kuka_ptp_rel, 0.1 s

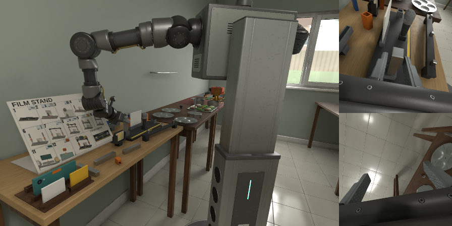R joints 115 30 -116 99 -75 20 157, 544 -250 369, 0 0 -100, 0 100 0, 110. L joints 35 82 -121 95 50 18 -116, 327 504 109, 73 -48 -50, -55 -83 -1, 32. Torso joints 858. Camera -754 396 417, 96 -14 -23, -13 -99 4

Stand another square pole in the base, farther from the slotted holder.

R: PTP_REL {A1 0.02, A2 0.06, A3 0.00, A4 0.05, A5 0.00, A6 -0.01, A7 0.00}
L: PTP_REL {A1 2.59, A2 3.60, A3 1.52, A4 4.03, A5 -6.67, A6 -0.98, A7 -1.64}
